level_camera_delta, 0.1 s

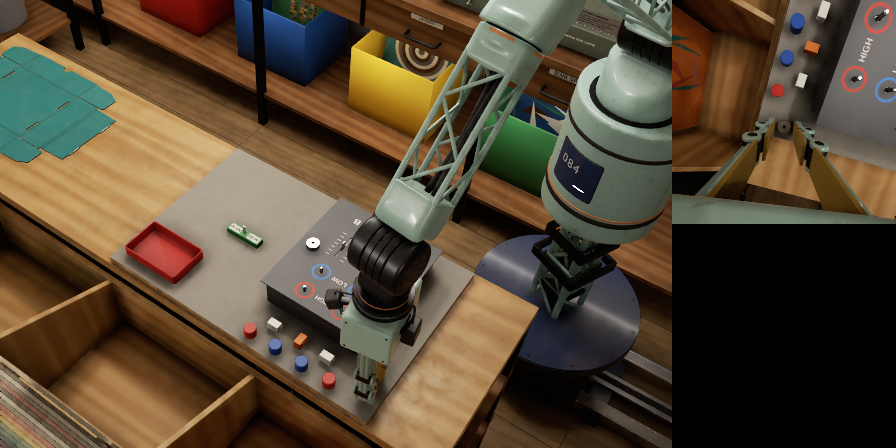R 100 1107 628, 0 100 0, 43 0 90, 36. Base. Camera 1154, 3 75 66, 100 -4 0

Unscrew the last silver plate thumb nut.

R497457506500510500504 B500500500
